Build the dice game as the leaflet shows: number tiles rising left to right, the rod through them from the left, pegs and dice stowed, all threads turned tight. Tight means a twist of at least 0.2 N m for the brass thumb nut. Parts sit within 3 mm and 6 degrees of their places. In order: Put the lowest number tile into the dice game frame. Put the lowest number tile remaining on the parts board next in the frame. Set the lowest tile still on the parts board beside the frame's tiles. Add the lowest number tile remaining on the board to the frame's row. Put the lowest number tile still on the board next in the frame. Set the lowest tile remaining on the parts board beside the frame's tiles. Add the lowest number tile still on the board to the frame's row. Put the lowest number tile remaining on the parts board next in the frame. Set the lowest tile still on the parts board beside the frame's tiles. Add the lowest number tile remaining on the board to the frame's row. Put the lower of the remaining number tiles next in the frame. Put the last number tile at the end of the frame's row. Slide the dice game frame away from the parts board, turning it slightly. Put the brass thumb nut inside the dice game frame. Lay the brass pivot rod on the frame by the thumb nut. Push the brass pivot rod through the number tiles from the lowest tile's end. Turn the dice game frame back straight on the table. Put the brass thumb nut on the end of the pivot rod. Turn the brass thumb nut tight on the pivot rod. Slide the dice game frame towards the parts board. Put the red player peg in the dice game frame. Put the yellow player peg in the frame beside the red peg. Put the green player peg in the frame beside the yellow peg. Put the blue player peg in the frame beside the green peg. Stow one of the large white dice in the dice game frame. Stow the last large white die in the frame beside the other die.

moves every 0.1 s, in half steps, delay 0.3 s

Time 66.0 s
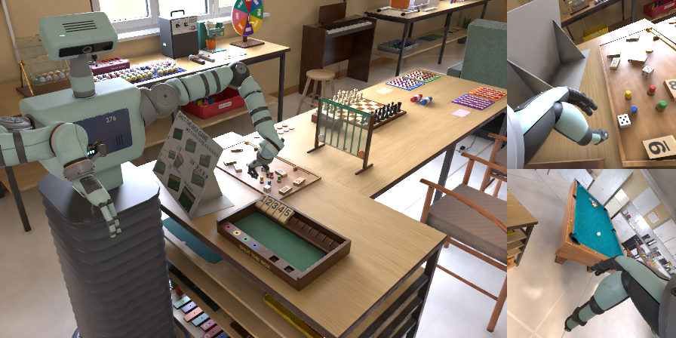C530 R419646445500600500569500428081t513490603i520589604m505590605e333602433 L510715617529594519591479465036t513485604i520435606m506436605e487617631

L450510622470466513500
L450510620475468514500
L449510616476472514500
L451516610480474513500
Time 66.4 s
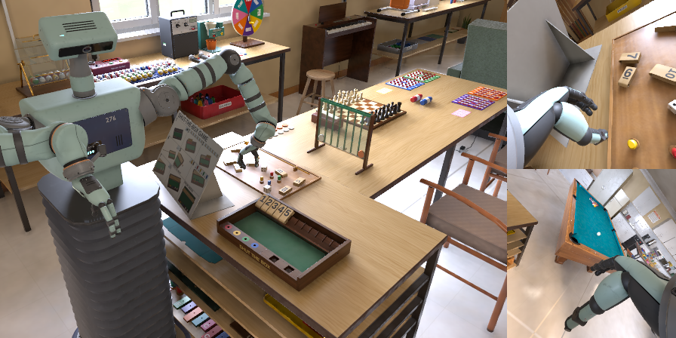C530 R419646445500600500569500428081t513490603i520589604m505590605e333602433 L498718642516599501599484495036t513485604i520435606m506436605e479608638

L461528587484480512500
L469540562490486509500
L481540535495492503500
L492534510498498500500
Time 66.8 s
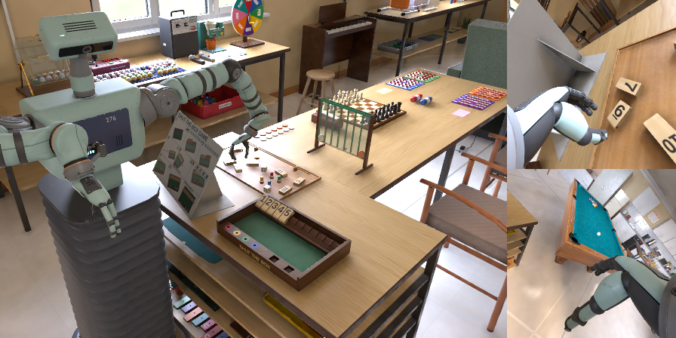C530 R419646445500600500569500428081t513490603i520589604m505590605e333602433 L488722667507599487598496519036t513485604i520435606m506436605e479617640

L498520498500500500500
hold
hold
hold
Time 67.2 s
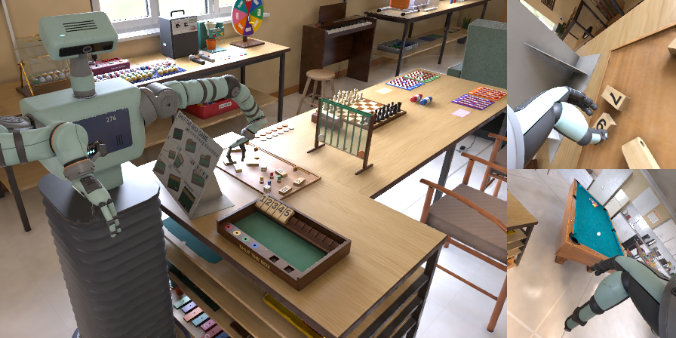C530 R419646445500600500569500428081t513490603i520589604m505590605e333602433 L485730673504598483597500524036t513485604i520435606m506436605e478633643

L496506499
L496516499
L498520498
L498518498
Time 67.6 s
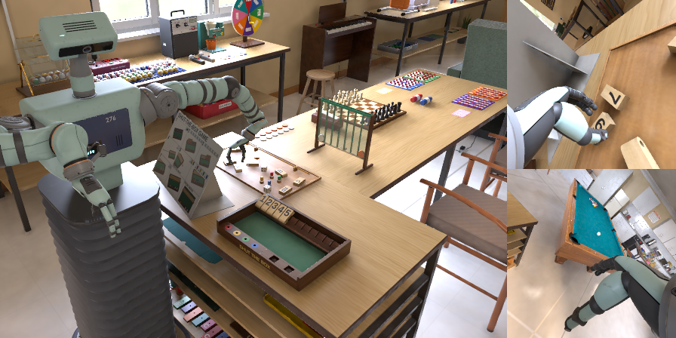C530 R419646445500600500569500428081t513490603i520589604m505590605e333602433 L485731673504599483597500524036t513485604i520435606m506436605e478634643

L498510498
hold
hold
hold
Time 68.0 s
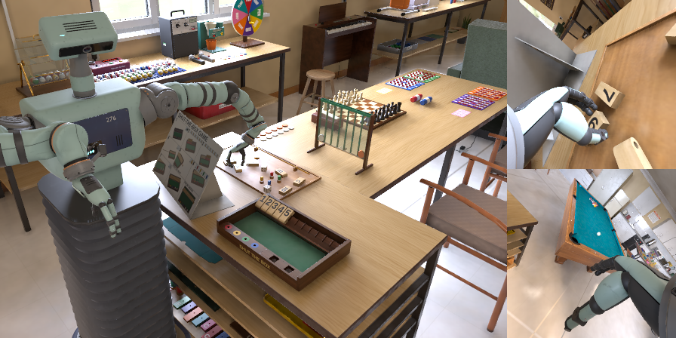C530 R419646445500600500569500428081t513490603i520589604m505590605e333602433 L484736673504598483597500524036t513485604i520435606m506436605e477639643

Lt500494500i500506500m500505500
hold
Lt500494500i500506500m500505500
Lt500496500i500505500m500505500
Lt500497499i499503499m500502499
Lt501492498i499505499m499504499
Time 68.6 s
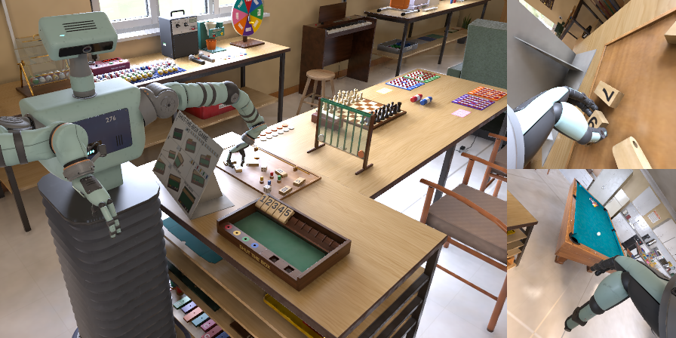C530 R419646445500600500569500428081t513490603i520589604m505590605e333602433 L484736673504599483597500524029t513481605i520440606m506440605e477640643

Lt501486496i499506498m499505497
hold
L498490500i499507498m500506498
L498474500
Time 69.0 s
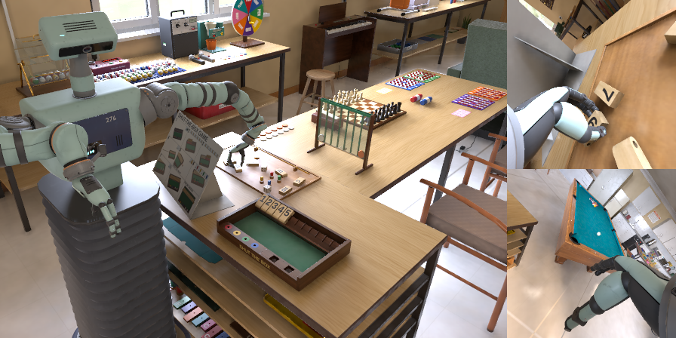C530 R419646445500600500569500428081t513490603i520589604m505590605e333602433 L484736673504599483597500524024t513479604i520443605m506443605e477639643

L498454500
L496436499
L496430499
L498434500
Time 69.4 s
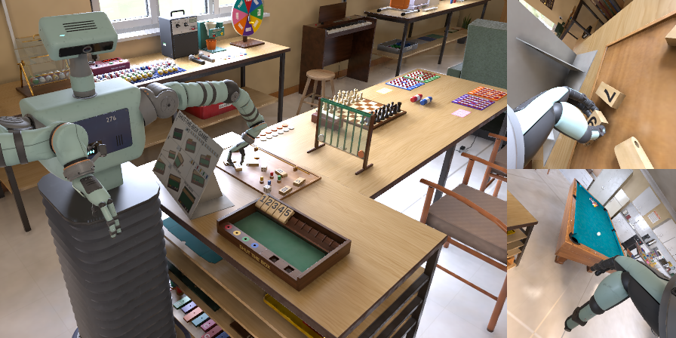C530 R419646445500600500569500428081t513490603i520589604m505590605e333602433 L485733673504599483597500524022t513478604i520443605m505443605e477637643

L498446500
L498460500
L498476500
L496488501
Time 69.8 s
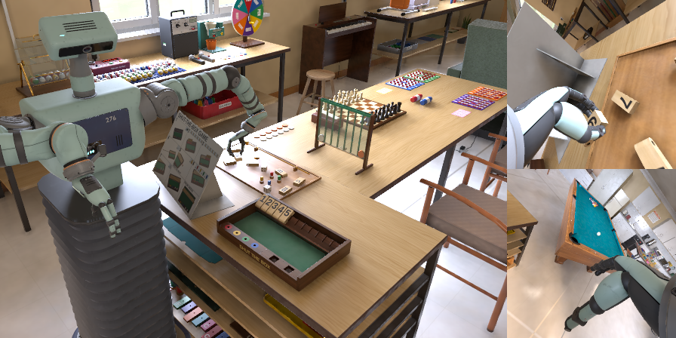C530 R419646445500600500569500428081t513490603i520589604m505590605e333602433 L484720673505599484597499524022t513478604i520443605m505443605e478623643

L496494499
hold
hold
B503500500
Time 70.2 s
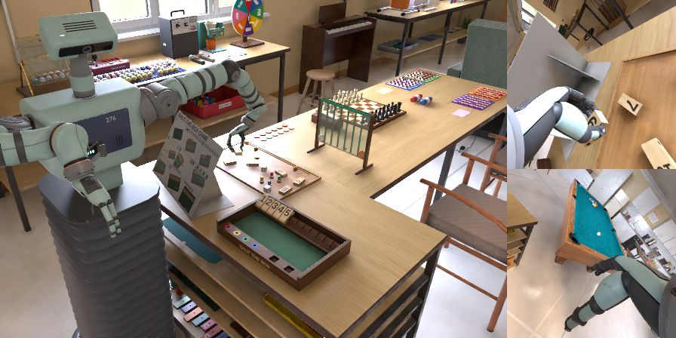C530 R419646445500600500569500428081t513490603i520589604m505590605e333602433 L484715673505599483597500524022t513478604i520443605m505443605e478618642

B513500500
B527501500
B540501500
B550501499
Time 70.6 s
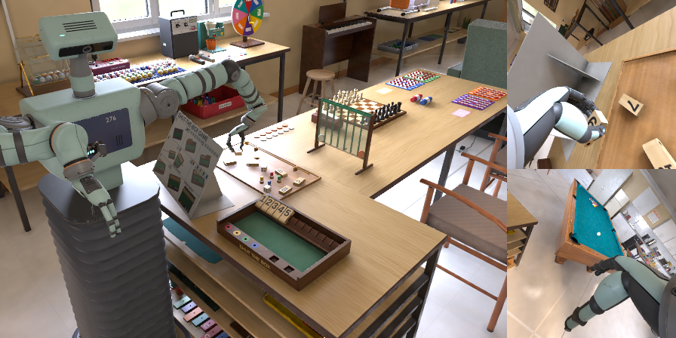C530 R419646445500600500569500428081t513490603i520589604m505590605e333602433 L484714673505598483597500524022t513478604i520443605m505443605e478618642

L508496490 B556501499
B559501499
B559501499
B554501500
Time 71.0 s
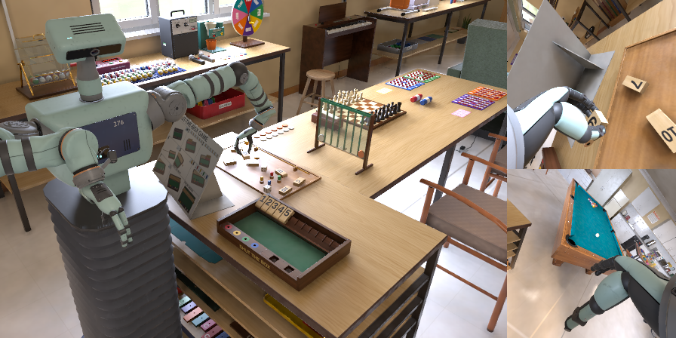C530 R430645434500600500569500427081t513490603i520589604m505590605e345603421 L496715661505598483597500524022t513478604i520443605m505443605e490618630

B546501500
B535501500
B522501500
hold
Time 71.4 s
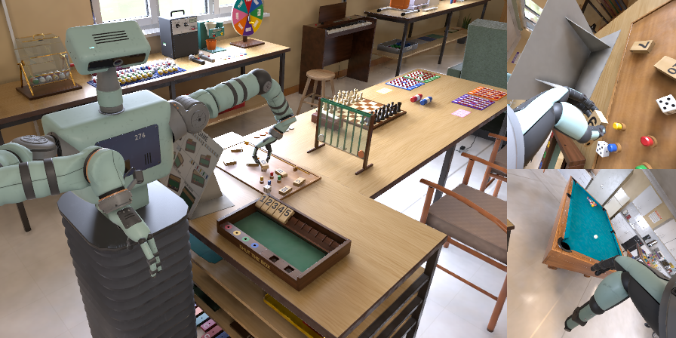C530 R449646414500600500569500427081t513490603i520589604m505590605e362602403 L515714642504599484597500523022t513478604i520443605m505443605e508618612

hold
hold
hold
Lt500487497
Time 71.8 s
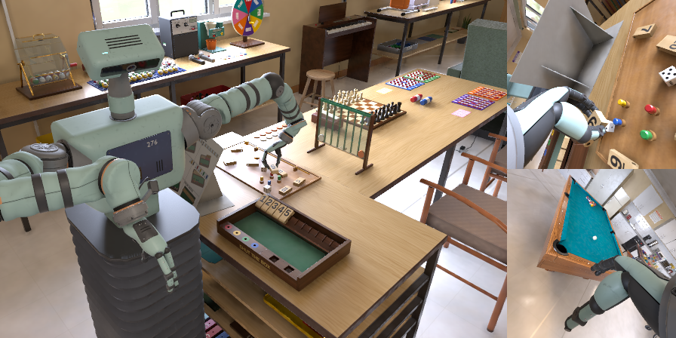C530 R456646407499600500569501427081t513490603i520589604m505590605e369602396 L522714634504599484597500523022t513478604i520443605m505443605e515618605

hold
hold
hold
hold
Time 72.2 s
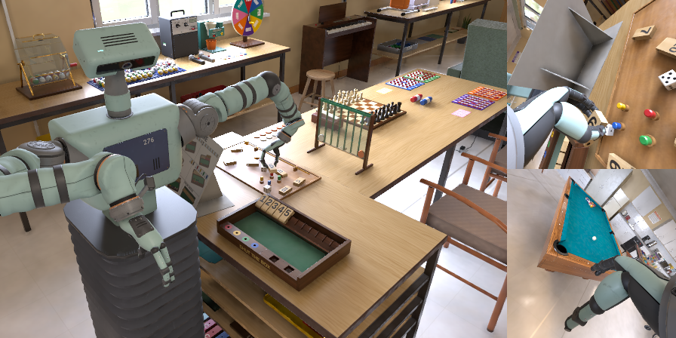C530 R455645408500600500569500427081t513490603i520589604m505590605e369602396 L521714636505598483597500524022t513478604i520443605m505443605e515618605

hold
L506492482503504497500
L519486459508510492500
L530480436516520488500
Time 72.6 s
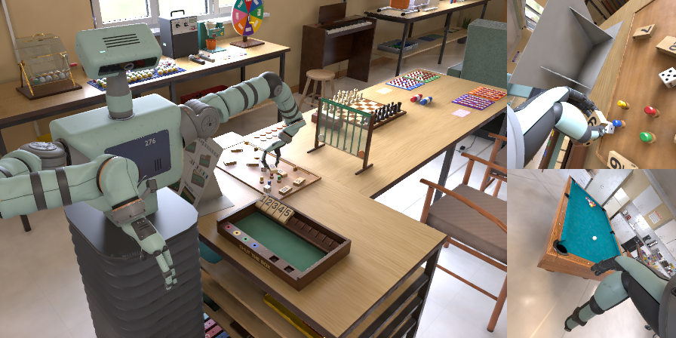C530 R455646408500600500569500427081t513490603i520589604m505590605e369602396 L522714635504599483597500523022t512478604i520443605m505443605e515618605

L539476413523530482500
L542474398530538479500
L538476389536544479500
L528482381541548480500
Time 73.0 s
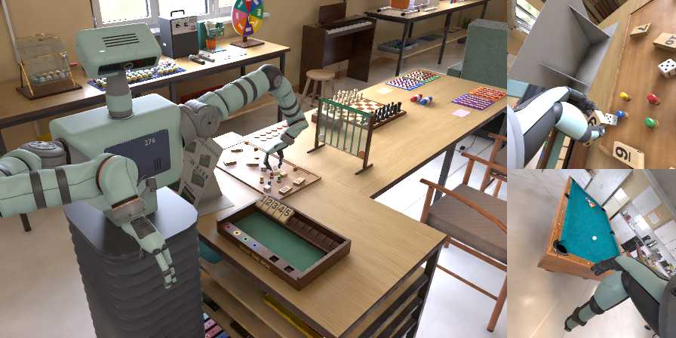C530 R455646408500600500569500427081t513490603i520589604m505590605e369602396 L526713628508599490599493515022t512478604i520443605m505443605e514609603

L519490377545548481500
L511496376548548485500
L505500380550546486500
L504502382551540488500
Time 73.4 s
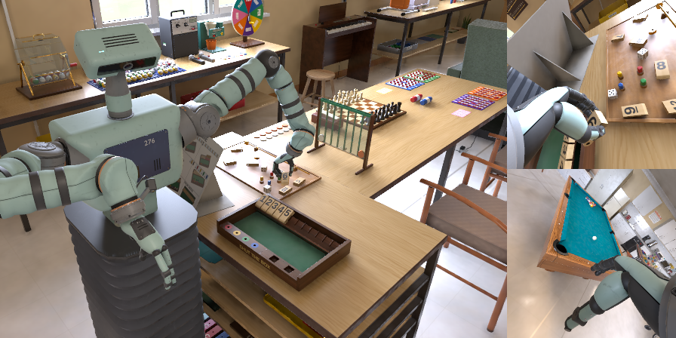C530 R455646408500600500569500427081t513490603i520589604m505590605e370602396 L535708604523597511595479478022t512478604i520443605m505443605e512598599

Re500500500 L503504387547532491500e563640436
L498514400538522495500e558608413
L496524421528516498500e546574405
L496528454518510500500e530544425
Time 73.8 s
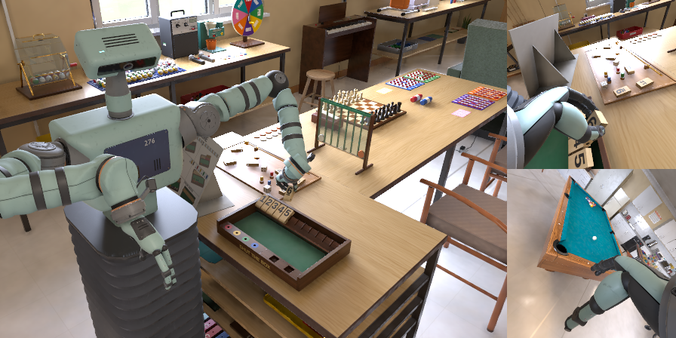C530 R455646408500600500569500427081t513490603i520589604m505590605e370602396 L538708577541585533578486440022t512478604i520443605m505443605e522619597

L496526481510506500500e516524453
L495516495
hold
hold
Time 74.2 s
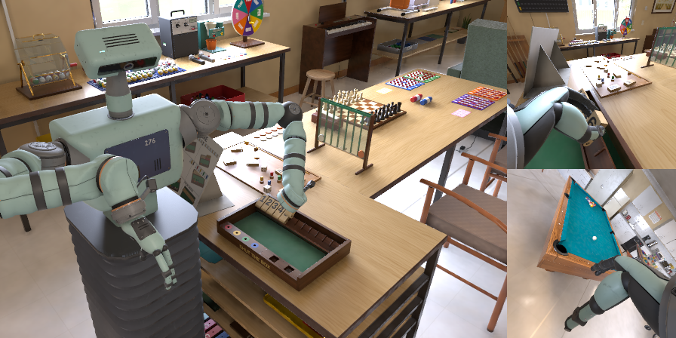C530 R455646407500600500569500427081t513490603i520589604m505590605e369602396 L538712560548576545569499428022t512478604i520443605m505443605e532636579

Lt503487497
L500498500500498502500
L505508497509490510500e508508472
L511518493518482516500e515514447
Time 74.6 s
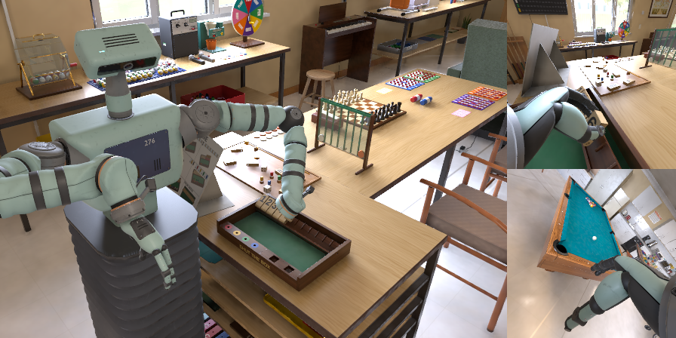C530 R455646408500600500569500427081t513490603i520589604m505590605e369602396 L538715560548575545568500427022t512478604i520443605m505443605e533638576

L509516496513486511500e511512457
L504510499e504504483
L502502500e502500491
L500500500498502498500e503496493
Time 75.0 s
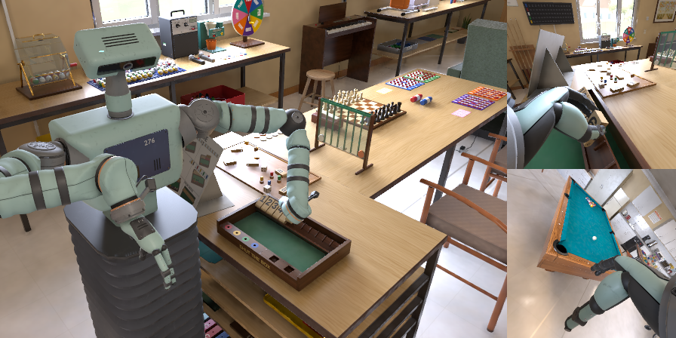C530 R455646408500600500569500427081t513490603i520589604m505590605e369602396 L539717559539575554573510433022t513478604i520443605m505443605e534640570

L495500503492508492500e501488504
L491502504484512485500
L490504502485510487500
L492504502492506492500
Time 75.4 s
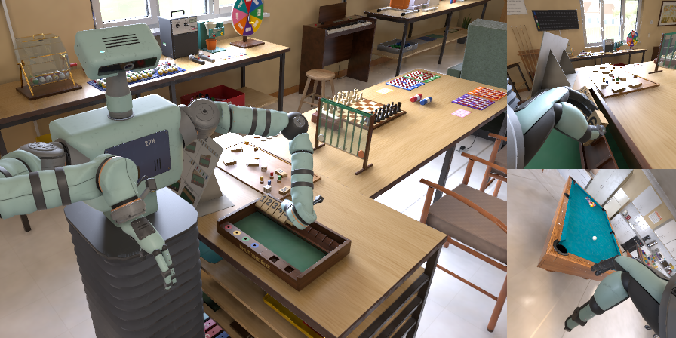C530 R455646408500600500569500427081t513490603i520589604m505590605e369602396 L540719559537574555574512434022t513478604i520443605m505443605e535640568

hold
hold
Lt501487496
hold
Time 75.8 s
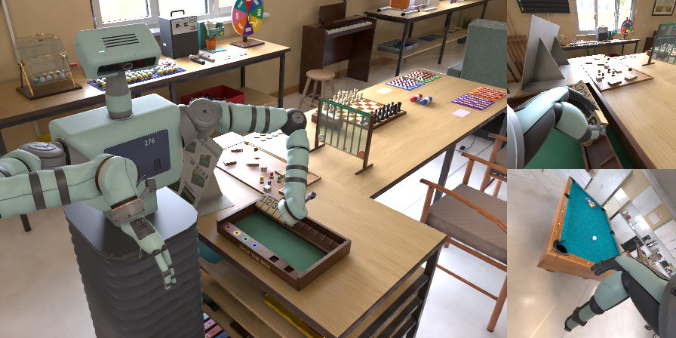C530 R455646408500600500569500427081t513490603i520589604m505590605e369602396 L539720559548575546570499428022t513478604i520443605m505443605e534638571

Lt500490498i500505499m500505499
L496496501t500497500i500502500m500502500
Lt500501500i500499500m500499500
Lt501501500i500499500
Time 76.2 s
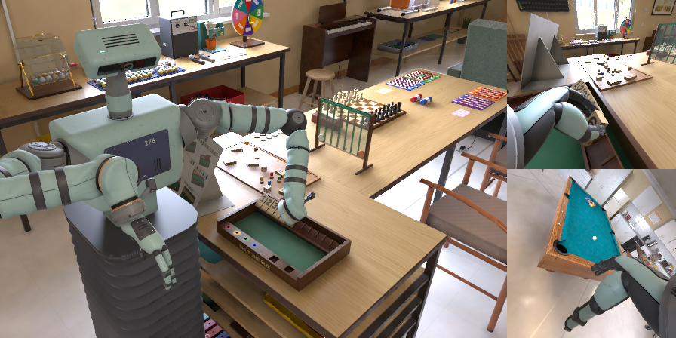C530 R455646408500600500569500427081t513490603i520589604m505590605e369602396 L539720559548575545570499428022t512478604i520443605m505443605e534638571

L498494498t501501500i500498500m500498500
Lt501502500i500497500m500497500
L496492501t500506500i500495500m500495500
L491480504498500500500t500505500
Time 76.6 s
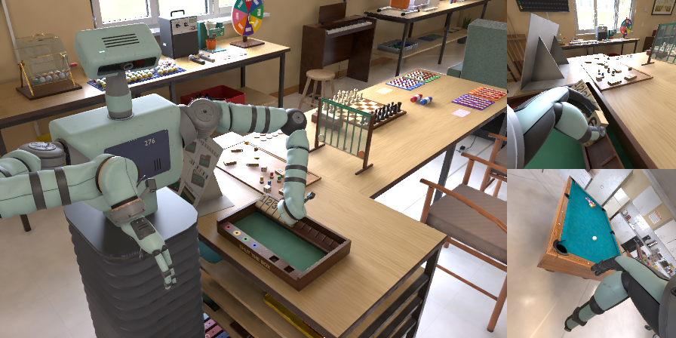C530 R455646408500600500569500427081t513490603i520589604m505590605e369602396 L539720559548575545570499428026t512480605i520442605m506442605e534638571

L487468515498500502500
L487468552498502509500
L488476591495504513500
L491486613492504518500
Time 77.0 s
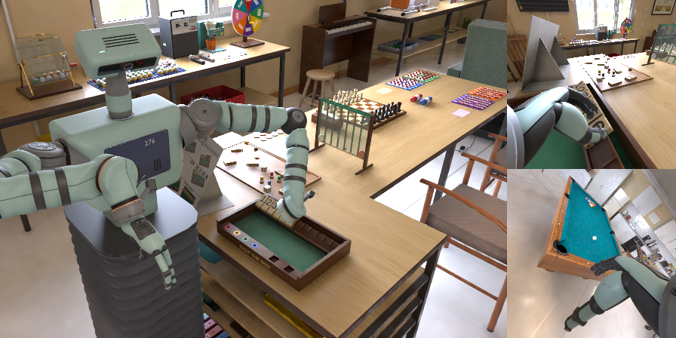C530 R455646408500600500569500427081t513490603i520589604m505590605e369602396 L538718559548576545570499428034t513484605i520437605m506437605e534636572

L493490623491504523500
L492492625489506525500
L491492623487506525500
L483494621486508528500
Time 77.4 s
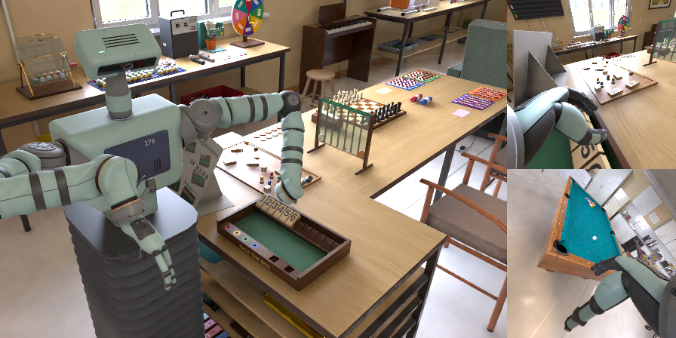C530 R455646408500600500569500427081t513490603i520589604m505590605e369602396 L536714576541582541568502427036t513485605i520436605m506436605e529626586

L470496620486508528500
L457500615486508528500
L445504609484510528500
L436504607482510529500
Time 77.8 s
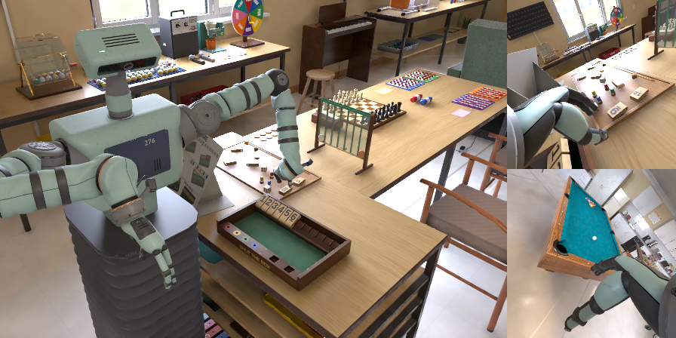C530 R455646408500600500569500427081t513490603i520589604m505590605e369602396 L533714603525592531563508423036t513485605i520436605m506436605e519612598

L431506602482508527500
L429506601482510527500
L431506600482510527500
L431508600481508525500
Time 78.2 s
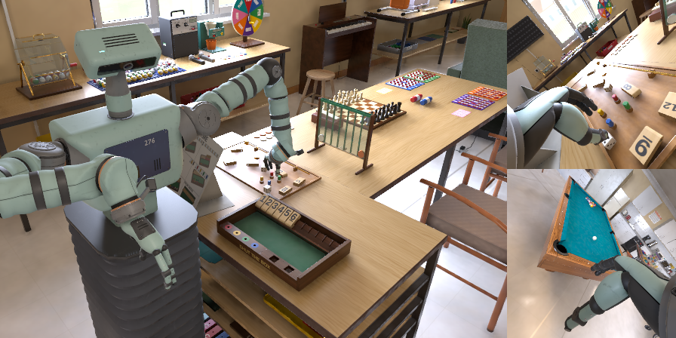C530 R455646408500600500569500427081t513490603i520589604m505590605e369602396 L521715628506598518555512417036t513485605i520436605m506436605e514605602

L429508602481508525500
L431508602483510522500
L433508600482510521500
L433510600484508518500
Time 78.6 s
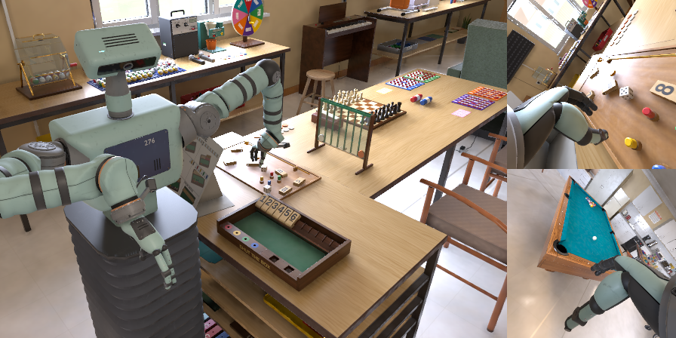C530 R455646408500600500569500427081t513490603i520589604m505590605e369602396 L505718650486599503547509412036t513485605i520436605m506436605e513608603

L436516595485506516500
L446528576489506513500
L459540553492504508500
L475540524495502505500
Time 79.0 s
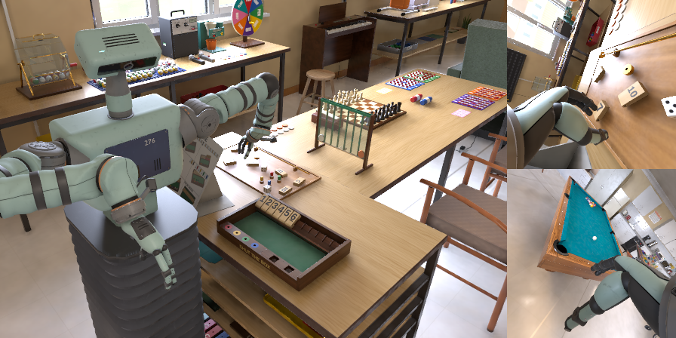C530 R455646408500600500569500427081t513490603i520589604m505590605e369602396 L490721672470595491540504408036t513485605i520436605m506436605e512622608

L491536504
L499522496
L501506496500500500500
L499498496
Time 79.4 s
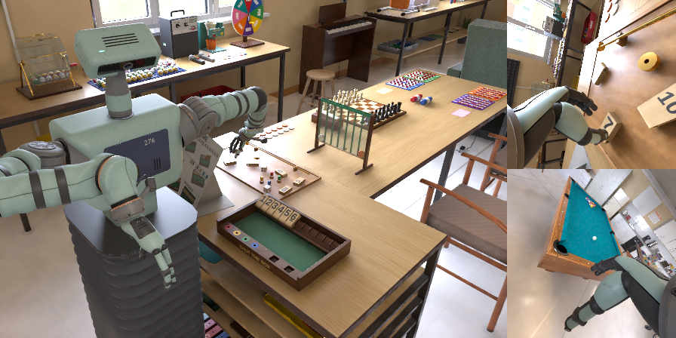C530 R455646408500600500569500427081t513490603i520589604m505590605e369602396 L481728685462591485537500407036t513485605i520436605m506436605e503636615

hold
L498498498
L498506498
L495516497
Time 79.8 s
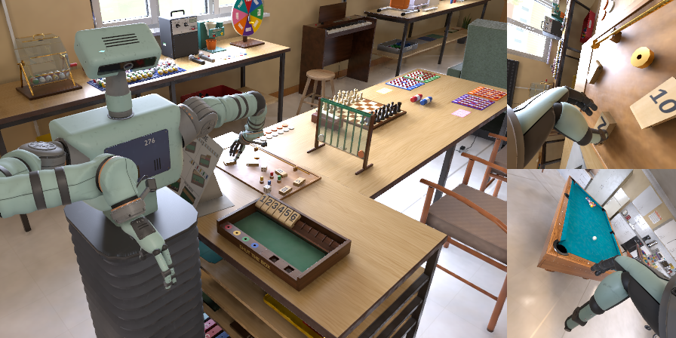C530 R455646408500600500569500427081t513490603i520589604m505590605e369602396 L481731684462591485537500407036t513485605i520436605m506436605e502640616

L495518497
L498516498
L498510498
hold
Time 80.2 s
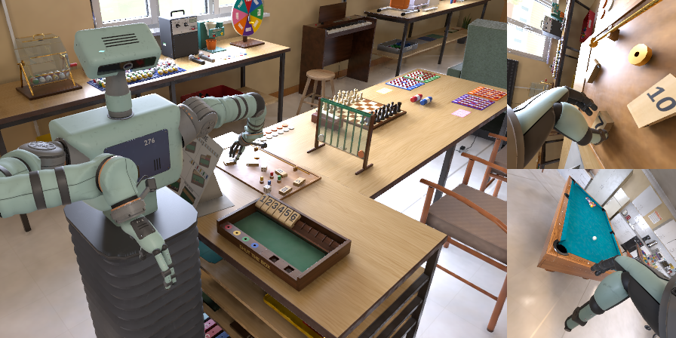C530 R455646408500600500569500427081t513490603i520589604m505590605e370602396 L480733684462591485537500407036t513485605i520436605m506436605e501641616

Li500499500
hold
Lt500496500i500502500m500503500
Lt500494500i500504500m500505500
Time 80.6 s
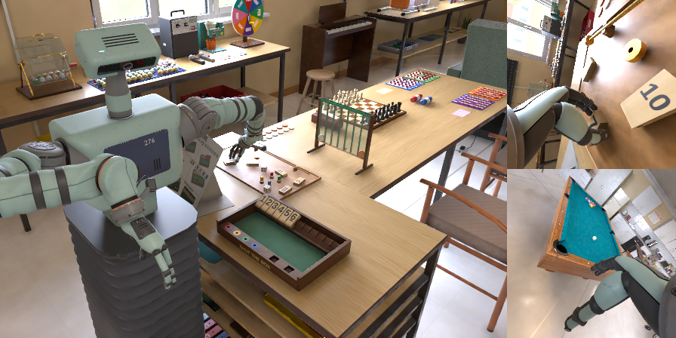C530 R455646408500600500569500427081t513490603i520589604m505590605e370602396 L480736684462591485537500407036t513485605i520437605m506436605e500644616

Li500504500m500505500
Lt500495500i500505500m500505500
Lt500496500i500505500m500504500
Lt500499500m500501500
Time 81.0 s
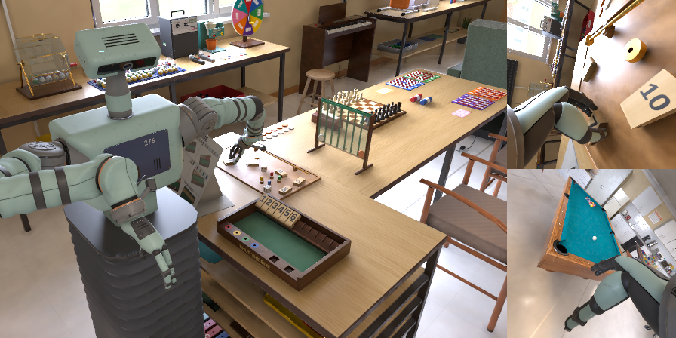C530 R455646408500600500569500427081t513490603i520589604m505590605e370602396 L480736684462591485537500407030t513481605i520438605m506440605e500644616

Lm500501500
Lt500494499i500501500m500504499
Lt501488497i500504499m500506498
Lt501485496i500506499m499508497
L500494498
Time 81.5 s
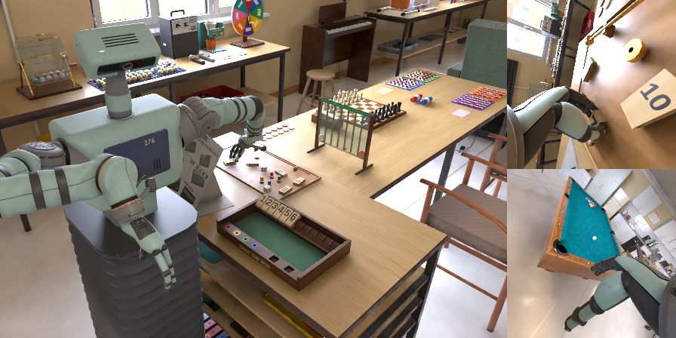C530 R455646408500600500569500427081t513490603i520589604m505590605e370602396 L480736684462591485537500407025t513480605i519441605m506442606e500644616

L500476498i500507498m499509497
L503450493t500489497i500505498m500508497
L518430471503498495500t500490498i500504499m500507498
L535422445508494490500t500488497i499505499
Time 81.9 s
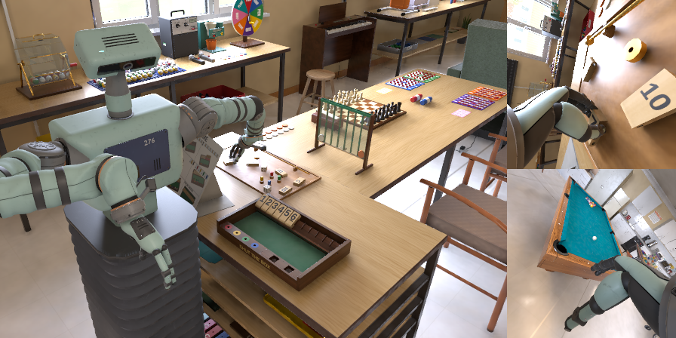C530 R455646408500600500569500427081t513490603i520589604m505590605e370602396 L480736684462591485537500407022t513477604i520442605m505443606e500644616

L553438418511494487500t500487496m500508497
L565460401511492487500t501486496i499506499
L570474394511490487500
L571478391513490485500
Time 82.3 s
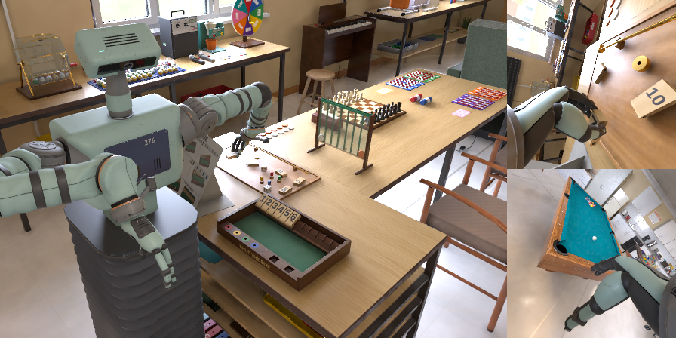C530 R455646408500600500569500427081t513490603i520589604m505590605e369602396 L485723678466593488538502408022t513478605i520442605m505443606e509627612

L571478391512492481500
L570478394514492480500
L570480394514490480500
L571480391514490478500
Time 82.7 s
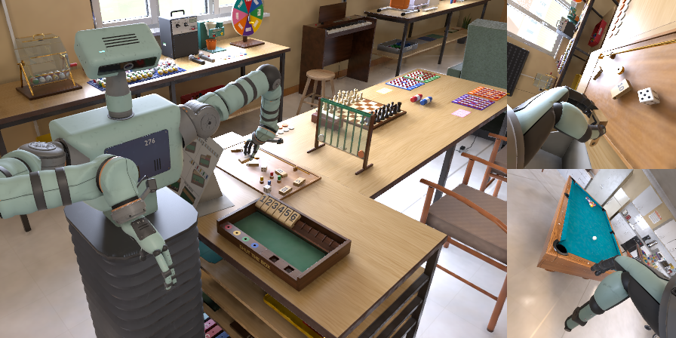C530 R455646408500600500569500427081t513490603i520589604m505590605e370602396 L501717656477597496544507411022t513477604i520442605m506443605e513610604

L573480391514490478500
L574480393513490476500
L569480392513490476500
L564482387513488476500
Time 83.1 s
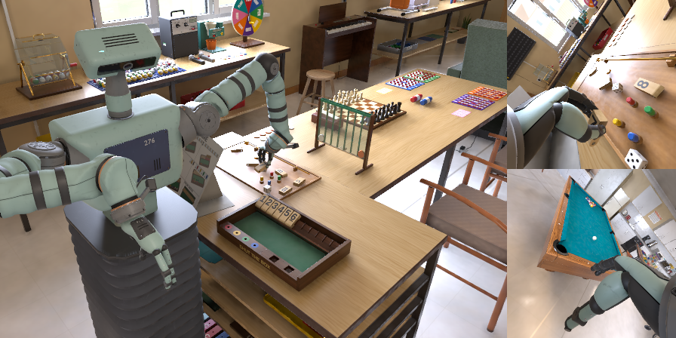C530 R455646408500600500569500427081t513490603i520589604m505590605e370602396 L517713633492600506551509414022t513477604i520442605m506443605e512601602

L553486381511490477500
L539490376511490477500
L526494371510492479500e541554472
L517496369510492479500e547558456
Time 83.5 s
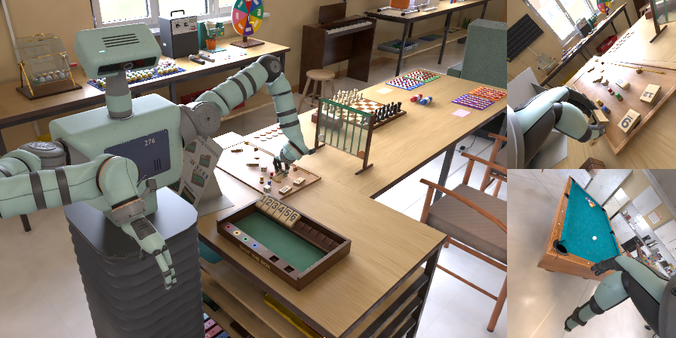C530 R455646408500600500569500427081t513490603i520589604m505590605e370602396 L533709609508598516559508420022t513477604i520442605m506443605e514604600

L515498369508492480500
L510502375506494482500
L507510390507494484500
L507518412506496488500
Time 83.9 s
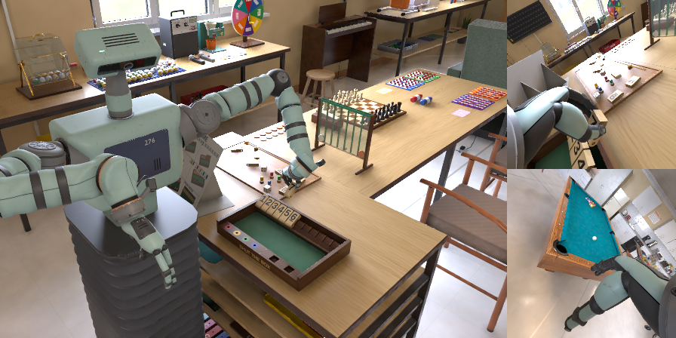C530 R455646408500600500569500427081t513490603i520589604m505590605e370602396 L541707582523594525565505424022t513477604i520442605m506443605e523615594

L503526444503498493500t500489497i500504499m499507498
L500530473t500491498i500503499m499506498
L498518492500500498500t500490497i500504499
Lt500491498i500504499m500506498
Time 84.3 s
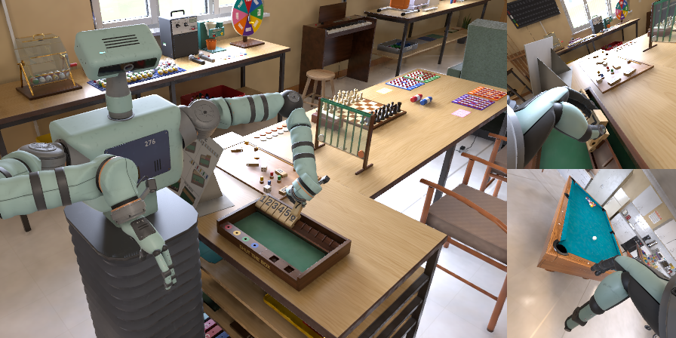C530 R455646408500600500569500427081t513490603i520589604m505590605e369602396 L544710558532590531568501427022t513477604i520442605m506443605e532628580

Lt500490498
hold
L500500498500500502500
L505510495513496513500
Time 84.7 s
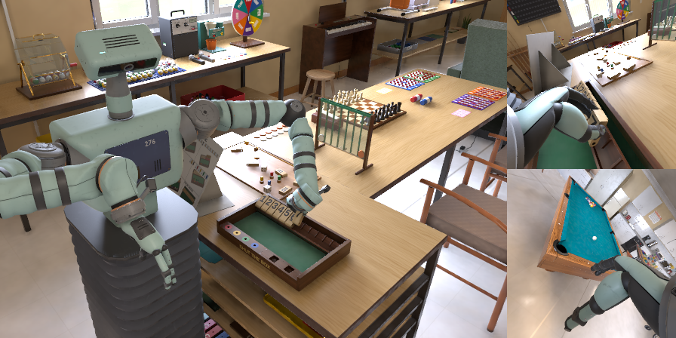C530 R455646408500600500569500427081t513490603i520589604m505590605e369602396 L544715554533589532569500427023t513478604i520442605m505443606e533632576

L511518493524492523500
L509516494516494517500
L503510497505498505500
L500504500
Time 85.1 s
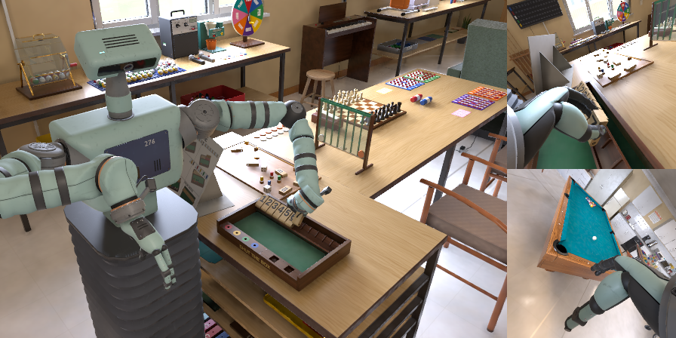C530 R455646408500600500569500427081t513490603i520589604m505590605e369602396 L544716554528589536569507428023t513478605i520442605m505443606e534634573

hold
L495500503492508492500
L491502506484514485500
L491502504485510487500
